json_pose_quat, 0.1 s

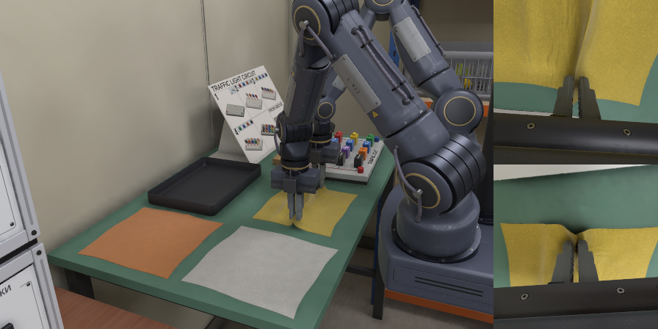R 389 -149 27, 0 0 -100, -100 -4 0, 6. L 383 50 26, -1 0 -100, -100 -4 1, 6. Base. Camera 35 970 550, 43 -83 -37, -89 -45 -4
{"right": {"position": [0.389, -0.149, 0.027], "rotation": [0.001, -0.722, 0.692, 0.001], "gripper": 0.006}, "left": {"position": [0.383, 0.050, 0.026], "rotation": [0.002, 0.720, -0.694, -0.002], "gripper": 0.006}, "base": [0.000, 0.000, 0.000]}

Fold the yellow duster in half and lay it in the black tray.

{"right": {"position": [0.389, -0.148, 0.048], "rotation": [0.000, -0.721, 0.692, 0.001], "gripper": 0.002}, "left": {"position": [0.383, 0.049, 0.048], "rotation": [0.002, 0.721, -0.693, -0.001], "gripper": 0.001}}
